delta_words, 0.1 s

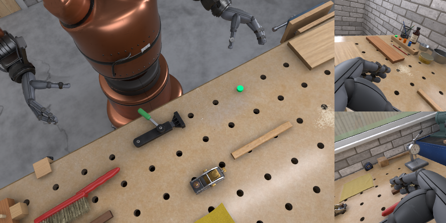R -337 603 319, 90 39 -18, -20 1 -98, 81, tips 13 -10 103, 18 89 104, 3 90 105, -11 90 102. L 177 642 509, 13 46 -88, -98 -9 -19, 81, tips 13 10 103, 18 -89 104, 3 -89 105, -11 -90 102. Camera 826, -8 90 42, 100 9 0

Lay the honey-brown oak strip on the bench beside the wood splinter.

R right 0 L right 1 away 1m500505500r500502500
